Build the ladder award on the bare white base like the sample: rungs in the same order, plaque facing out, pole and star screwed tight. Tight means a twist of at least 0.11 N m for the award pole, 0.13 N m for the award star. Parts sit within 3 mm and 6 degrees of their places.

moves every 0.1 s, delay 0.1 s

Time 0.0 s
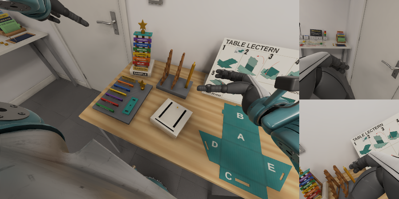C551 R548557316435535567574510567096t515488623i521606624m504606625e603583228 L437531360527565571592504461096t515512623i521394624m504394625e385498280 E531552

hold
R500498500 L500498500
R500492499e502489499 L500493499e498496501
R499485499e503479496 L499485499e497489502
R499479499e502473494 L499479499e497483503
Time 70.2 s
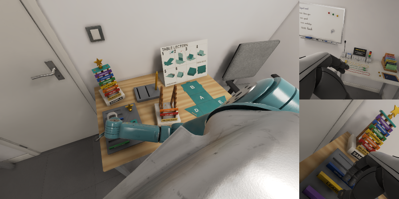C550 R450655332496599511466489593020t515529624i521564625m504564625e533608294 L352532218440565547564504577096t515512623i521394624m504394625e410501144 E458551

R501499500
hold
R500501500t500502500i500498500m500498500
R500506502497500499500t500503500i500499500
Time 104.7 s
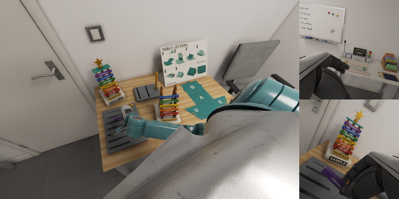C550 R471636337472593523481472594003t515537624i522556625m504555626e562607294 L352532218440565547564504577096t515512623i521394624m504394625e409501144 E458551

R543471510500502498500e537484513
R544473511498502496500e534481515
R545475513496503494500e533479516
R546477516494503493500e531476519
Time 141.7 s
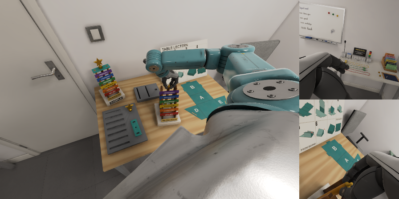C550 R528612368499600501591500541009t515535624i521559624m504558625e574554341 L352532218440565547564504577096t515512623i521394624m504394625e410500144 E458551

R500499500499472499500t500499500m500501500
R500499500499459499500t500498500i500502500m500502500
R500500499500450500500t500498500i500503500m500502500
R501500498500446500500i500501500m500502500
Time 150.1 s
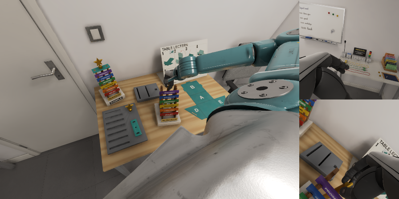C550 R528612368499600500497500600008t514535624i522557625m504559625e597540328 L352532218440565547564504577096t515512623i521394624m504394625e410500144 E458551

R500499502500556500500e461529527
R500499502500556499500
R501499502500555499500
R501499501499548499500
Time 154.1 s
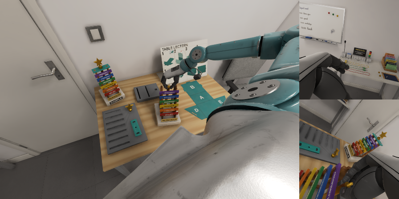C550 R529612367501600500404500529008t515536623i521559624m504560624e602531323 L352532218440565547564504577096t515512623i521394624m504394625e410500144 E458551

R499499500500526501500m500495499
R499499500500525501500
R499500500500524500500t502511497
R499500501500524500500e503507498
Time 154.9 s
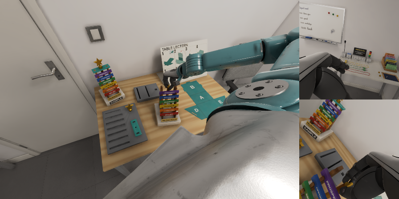C550 R528612367500600500461500592008t515536624i521559625m504559625e602534323 L352532218440565547564504577096t515512623i521394624m504394625e410500144 E458551

R499500502500553500500
R500500503500555500500
R500500502500556500500e461528527
R500500502500556499500
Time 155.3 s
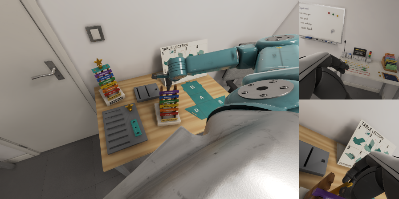C550 R528612368499600500539500592008t515536624i521558625m504559625e589546334 L352532218440564547564504577096t515512623i521394624m504394625e410500144 E458551

R501499502500555499500
R501499501499548500500
R501500501499538500500t501510497i500495498m500497498
R501499500499522500500t500504499i500498499m500499499e485503506
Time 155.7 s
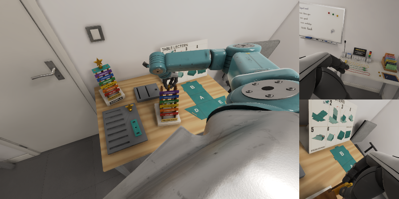C550 R528612368499600501589500547008t515535624i521558625m504559625e575554340 L352532218440565547564504577096t515512623i521394624m504394625e410500144 E458551

Rt500499500i500501500m500501500
R500500500500490500500t500499500i500501500m500501500
R500500500500474500500t500498500i500502500m500502500
R500500499500459500500t500498500i500503500m500503500
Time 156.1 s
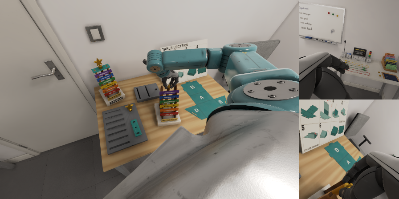C550 R528612368499600500583500556012t515533624i521560625m504560625e577552340 L352532218440565547564504577096t515512623i521394624m504394625e410500144 E458551

R500500499500450500500i500502500
R500501498500446500500m500501500
R500501498500444500500
R500500498500444500500
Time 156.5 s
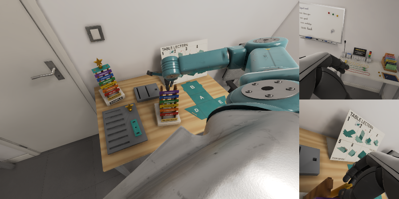C550 R528612368500600500521500598016t515532624i521562625m504563625e592543331 L352532218440565547564504577096t515512623i521394624m504394625e410500144 E458551

R501500498500445500500
R501500498500448500500
R501500498499451501500m500501500
R501500499499458501500t501499500i500501500
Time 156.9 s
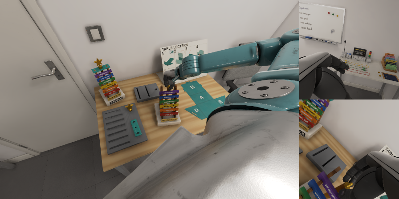C550 R528612367501600500447501585015t515532624i521562625m504563625e603533322 L352532218440564547564504577096t515512623i521394624m504394625e410500144 E458551

R501499501500467501500
R501499501500473501500e499489500
R501500501500475501500
R501501501501476500500
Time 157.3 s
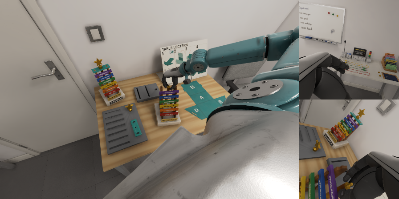C550 R529612367500600499416500554017t515531624i521563625m504563625e603529321 L352532218440564547564504577096t515512623i521394624m504394625e410500144 E458551

R500500501501475500500
R500500500500473500500i500501501
R500500499500473500500
R500500499500472500500
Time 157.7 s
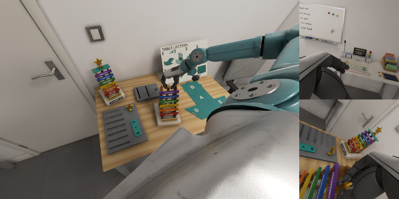C550 R529612367500600500402500520018t515531624i521564626m504563625e601532323 L352532218440565547564504577096t515512623i521394624m504394625e410500144 E458551

R500500499500470500500
R500499500500470500500t500502500i500497500m500498500
R500500500500480500500t500505500i500494499m500495500
R500500501500494500500
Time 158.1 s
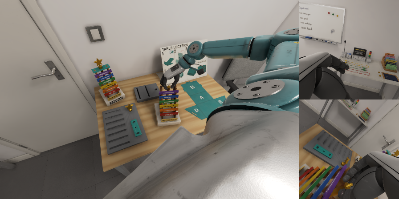C550 R529612367500600500402500481014t515533624i521561626m504561625e598538327 L352532218440565547564504577096t515512623i521394624m504394625e410500144 E458551

R500500500500511500500t500501500i500498500m501500500
R500500500500524500500t500505498i500496499m501500499
R500500500500529500500t501510497i500493498m500498499
R500500500500528500500t501512496i499492497m500497499
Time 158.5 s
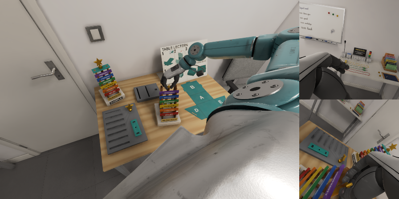C550 R529612367500600500400500509009t515535624i521558625m504560625e600534324 L352532218440564547564504577096t515512623i521394624m504394625e410500144 E458551

R499500500500527500500m500496499
R499500500500527500500t502512496i499491497m500495498
R499500501500526500500
R499500500500525500500
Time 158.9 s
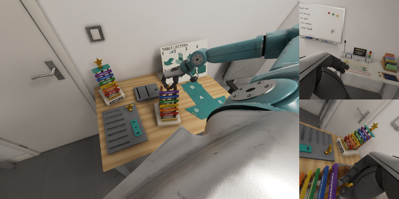C550 R529612367500600500411500546008t515536624i521557625m504559625e602529322 L352532218440565547564504577096t515512623i521394624m504394625e410500144 E458551

R500500500500524500500
R500500501500524501500e502506498
R500500501500527500500
R499500501500535500500e500515503
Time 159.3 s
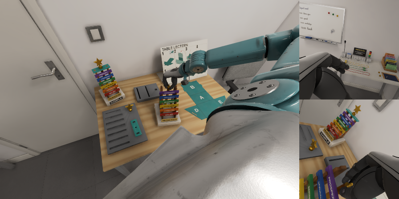C550 R528613367500600500433500575007t515536624i521557625m504559625e603530321 L352532218440564547564504577096t515512623i521394624m504394625e410500144 E458551

R499500501500543500500
R499499502500550500500
R500500502500554500500
R500500502501555500500
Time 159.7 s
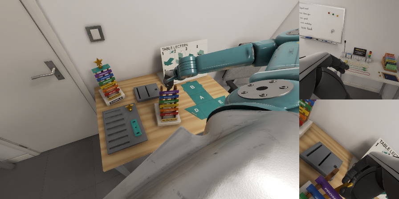C550 R528612367500600500497500600007t515536624i521557625m504559625e597540328 L352532218440565547564504577096t515512623i521394624m504394625e410500144 E458551

R500499502500555500500e463528526
R501499502500556500500
R501500502500555499500
R501499501499548499500
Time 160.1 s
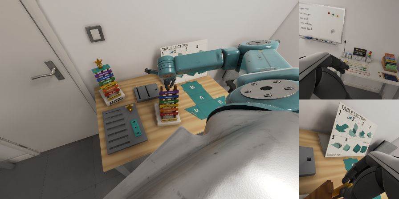C550 R528613368499600501570500571008t515535624i521557625m504559624e581551338 L352532218440564547564504577096t515512623i521394624m504394625e410500144 E458551

R501499500499539500500e475510510
R501499500500524500500
hold
hold
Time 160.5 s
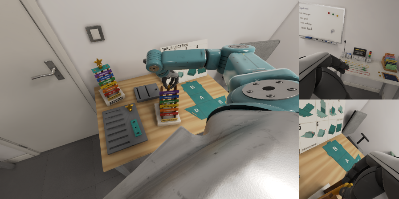C550 R528612368499600501592500540008t515535624i521557625m504559624e574554340 L352532218440565547564504577096t515512623i521394624m504394625e410500144 E458551

R500499500500500500500t503511497i500493498m501497499
R500499500500498500500t501505499i500497499m500499500
R500499499500487500500t500499500i500501500m500501500
R500500499500473500500
R500500499500459500500t500498500i500502500m500502500
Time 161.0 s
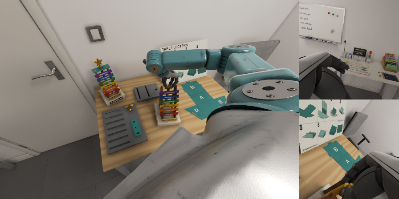C550 R528612368499600501586500552010t515534624i521558625m504560625e577553339 L352532218440565547564504577096t515512623i521394624m504394625e410500144 E458551

R500500499500449500500t499498500i500502500m500503500
R500500498500445500500
R500500498500445500500m500501500
R500500498500445500500
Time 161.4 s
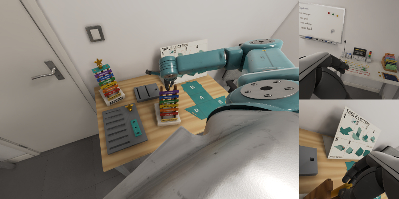C550 R528612368500600500529500596015t515532624i521560625m504563625e593543331 L352532218440565547564504577096t515512623i521394624m504394625e410500144 E458551

R501500498500445500500t500499500i500502500
R501500498500448500500
R501500499499452501500i500502500m500501500
R501500500499459501500
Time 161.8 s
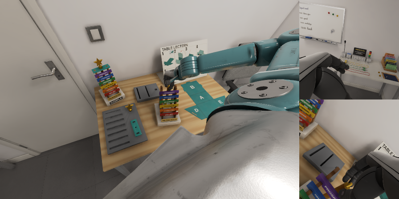C550 R528613367501600500453500588016t514531624i521562625m504562625e602533322 L352532218440564547564504577096t515512623i521394624m504394625e410500144 E458551

R501499501500468501500t501499500
R501499501500474501500e499491500
R501500501500476500500
R501501501501475500500
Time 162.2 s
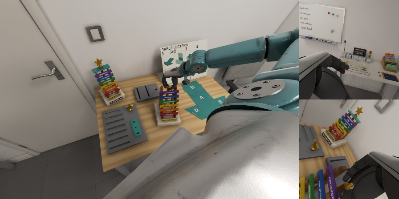C550 R529612367500600500418500558018t515530624i521563625m504563625e603529321 L352532218440565547564504577096t515512623i521394624m504394625e410500144 E458551

R500500500500474500500
R500500500500473500500
R499499500500473501500
R500500499500472500500
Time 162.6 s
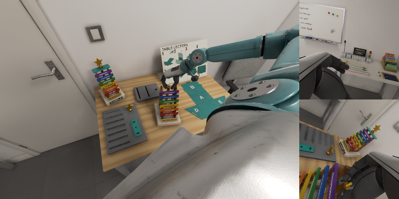C550 R529612367500600500403500523018t515530624i521563625m504563625e601533323 L352532218440565547564504577096t515512623i521394624m504394625e410500144 E458551

R500500499500470500500
R500500500500470500500t500502500i500497500m500498500
R500500500500481500500t500505500i500495500m500496500
R500500500500495500500
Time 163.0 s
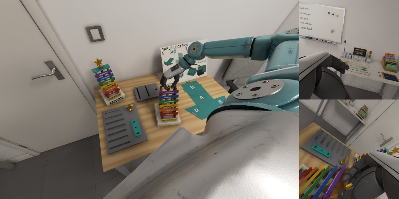C550 R529612367500600500402500482016t515531624i521561625m504562625e598538327 L352532218440565547564504577096t515512623i521394624m504394625e410500144 E458551

R500500500500512500500t499500500i500499500m500501500
R500500500500524500500t500504499i499498499m501500500
R500500500500529500500t501507497i499496498m500499499
R500500500500530500500t501506498
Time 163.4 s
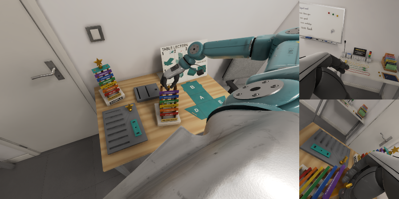C550 R529612367500600500400500503011t515534624i521559625m504561625e600534324 L352532218440564547564504577096t515512623i521394624m504394625e410500144 E458551

R500500500500529500500t501504499i500497499m500499500
R500500500500528500500t501505499i500495499m500499500
R499500500500526500500t501507498i500494498m500498499
R499500500500525500500
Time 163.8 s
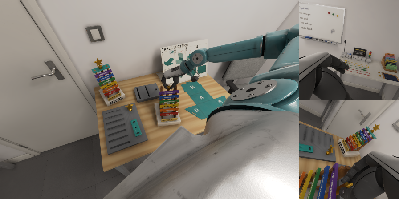C550 R529612367500600500410500544009t515535624i521558625m504561625e602529322 L352532218440565547564504577096t515512623i521394624m504394625e410500144 E458551

R500500501500525500500t501507498m500497499e503503497
R500500501500526500500
R499500501500532500500e501513501
R499500501500539500500
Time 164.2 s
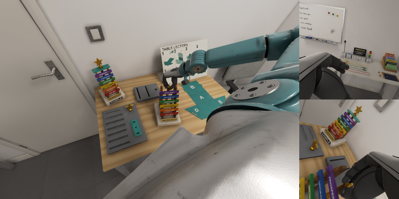C550 R528612367500600500432501574008t515536623i521557625m504560625e603531321 L352532218440565547564504577096t515512623i521394624m504394625e410500144 E458551

R499499502501545501500t501507498i499494498
R500499502501549501500t502509497m501496498
R500499503500552500500t502510497i499493498
R500499503500553500500t502511497i499492498
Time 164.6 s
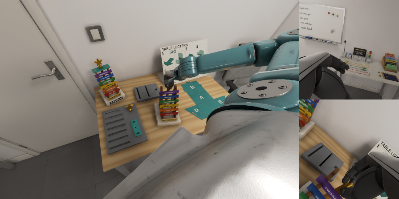C550 R528612367499600500493500600008t515536623i521557625m504560624e596541329 L352532218440565547564504577096t515512623i521394624m504394625e410500144 E458551

R501499502500553499500m500496499e463528525
R501499501500552499500t502512496
R502500501500547499500m500495498
R502500500500539499500t503507498i500498499m500496499
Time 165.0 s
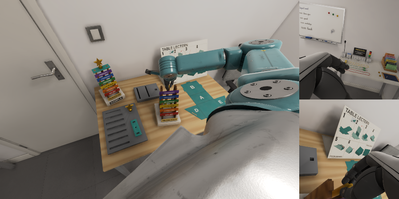C550 R528612368499600500564500577007t514536624i521555625m504561625e581551338 L352532218440565547564504577096t515512623i521394624m504394625e410500144 E458551

R503499499500526499500t501503499i500500499m500498499
Rt500499500i500501500m500499500
R502500498499495500500t499499500i500502500m500500499
R501500498499480500500t499498500i500502501m500502500
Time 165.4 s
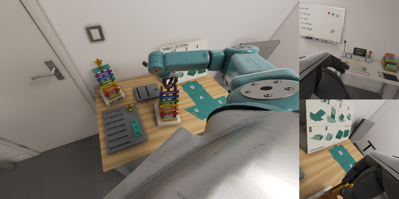C550 R528612368499600501584500555009t514534624i521555624m504561625e577554339 L352532218440565547564504577096t515512623i521394624m504394625e410500144 E458551

R501500498500465500500t499498500i500503501m500502500
R501500498500454500500t499498500i500503500m500502500
R501501498500448499500m500501500
R501501498500446499500t500499500m500499500
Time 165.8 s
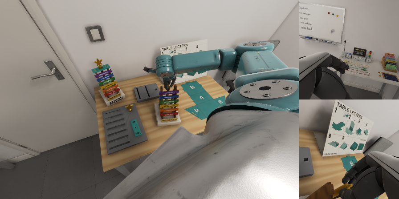C550 R528612368499600500545500589014t514532624i521559625m504563625e589547333 L352532218440565547564504577096t515512623i521394624m504394625e410500144 E458551

R501500498500446500500m500499500
R501500498500446500500
R501500498500449500500
R502500498499453500500
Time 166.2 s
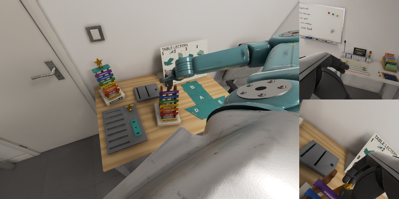C550 R528613368501600500470500595015t514531624i521559625m504563625e601535324 L352532218440564547564504577096t515512623i521394624m504394625e410500144 E458551

R502499498500457501500
R502499499501465501500i500502500
R501499500501472501500e499488500
R501499500500476501500
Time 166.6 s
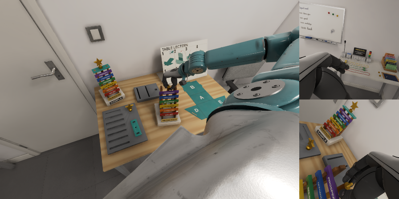C550 R528613367500600500423500564015t514532624i521561625m504563625e603529321 L352532218440565547564504577096t515512623i521394624m504394625e410500144 E458551

R501500501500476500500
R500500501500475500500t501499501i500501501m500501500
R500500500500473500500
R500500499500472500500t501499500i500501500
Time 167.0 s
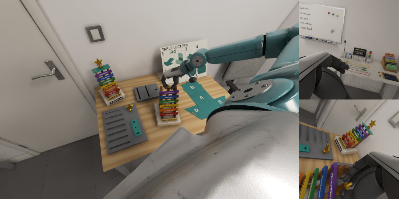C550 R529613367500600500406500533017t514531624i521562625m504563625e601531323 L352532218440565547564504577096t515512623i521394624m504394625e410500144 E458551

R500499499500471500500
R500500500500470501500i500501500
R500500500500471501500
R500500500500481500500
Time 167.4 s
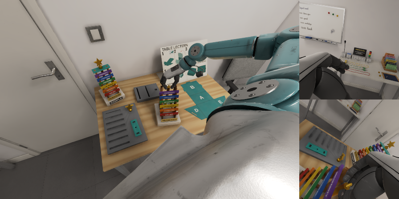C550 R529613367499600500400499491018t515530624i521563625m504564625e598537327 L352532218440565547564504577096t515512623i521394624m504394625e410500144 E458551

hold
hold
hold
hold
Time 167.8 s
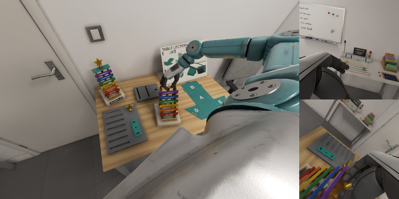C550 R529612367500600500402500480018t515530624i521564625m504564625e597539327 L352532218440565547564504577096t515512623i521394624m504394625e410500144 E458551

hold
R500501500
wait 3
R500502502
R499503503t500502500i500497500m500497500
R499502502t500504500i500495500m500495500
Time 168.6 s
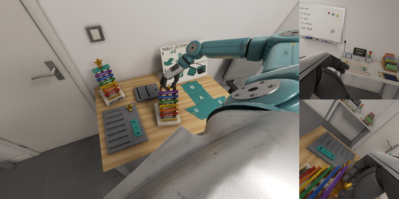C550 R529613368500600500402500480018t515530624i521563625m504563625e597539328 L352532218440565547564504577096t515512623i521394624m504394625e410500144 E458551

R500501501i500495500m500495500
Rt500504500i500495500m500495500
Rt500499500i500500499m500495500
Rt500498500i500500499m500495500
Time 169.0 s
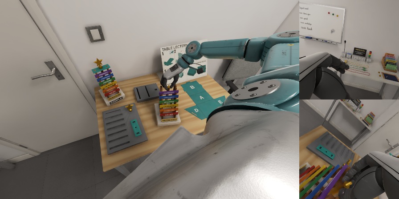C550 R529613368500600500402500480010t515533624i521560626m504557625e597540328 L352532218440565547564504577096t515512623i521394624m504394625e410500144 E458551

Rm500495500
Rt501508498i499495499m500498499
Rt502522492i499485495m500494496
Rt504534484i498477490m501490493
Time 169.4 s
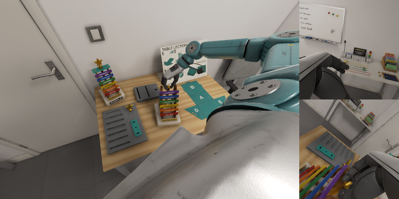C550 R529613368500600500402500480008t515534624i521560625m504554625e597540328 L352532218440565547564504577096t515512623i521394624m504394625e410500144 E458551

R500500500500501500500t504528488i499480491m501491495
R500499500500508500500t504529487i495479491
R499499499500516500500t504531484m500492496
R499499500500521500500t506535481i494477488m501490494
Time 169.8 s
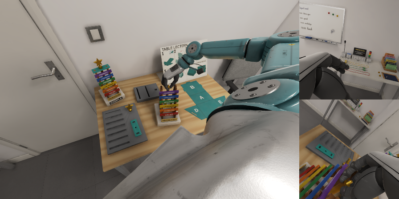C550 R529614368500600500401500488002t514537623i524558625m504551624e598537327 L352532218440564547564504577096t515512623i521394624m504394625e410500144 E458551

R498499501500522500500t506536480i497474486
R498499501500522501500t506535480i497473486m501490494
R499499499500522500500i497471485
R500499499501522500500
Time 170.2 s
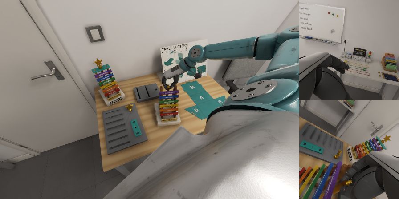C550 R529614368500600500402500519002t513538623i522559625m504551623e601532324 L352532218440565547564504577096t515512623i521394624m504394625e410500144 E458551

R499499501501520500500
R499499502500513500500
hold
hold
